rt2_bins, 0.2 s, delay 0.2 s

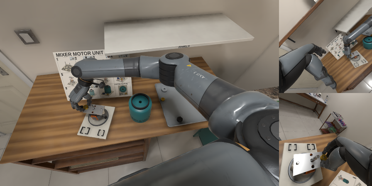R 527 127 1027, 0 0 -100, -36 93 0, 20, tips 16 27 123, 25 66 125, 6 63 124, -13 41 62. L 389 328 1487, 0 1 -100, -94 34 0, 96, tips 17 13 122, 29 -106 123, 6 -107 125, -18 -107 121. Base. Head -20 54. Camera 119 -25 1590, 56 -20 -80, -34 -94 0

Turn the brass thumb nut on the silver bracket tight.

0 128 128 127 129 128 169 255 129 134 126 128 124 127 128 125 127 128 128 127 128 128 128 128 128 128 0 128 128 128 128 128 128 128 128 128 128 128 128 128 128 128 128 128
